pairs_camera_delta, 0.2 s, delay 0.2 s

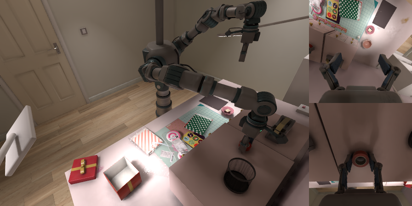R 388 177 655, 8 80 60, -79 42 -45, 45. L 464 -238 815, 9 79 60, 49 -56 67, 96. Base. Camera 817, -9 -80 -60

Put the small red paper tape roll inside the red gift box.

R: position x=-61 y=-21 z=-8 rotation rx=+0.4 ry=+4.1 rz=+3.0 grip=-10 | L: position x=+0 y=+0 z=+0 | base forward=+0 left=+0 turn_left=+0.0
